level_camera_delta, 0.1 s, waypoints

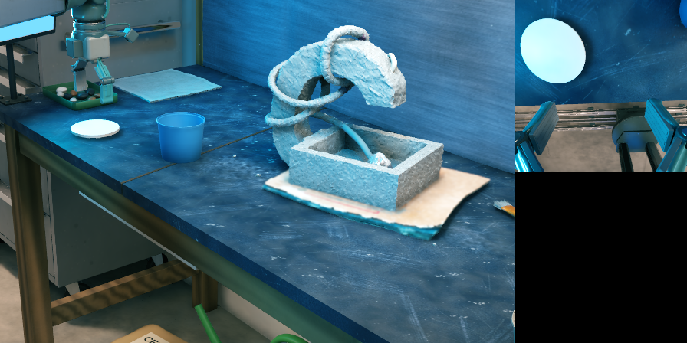R -328 506 1657, 0 100 0, 64 0 -77, 96. Camera 613, 1 37 93, 100 -2 0

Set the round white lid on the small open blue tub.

R454549554500500500500
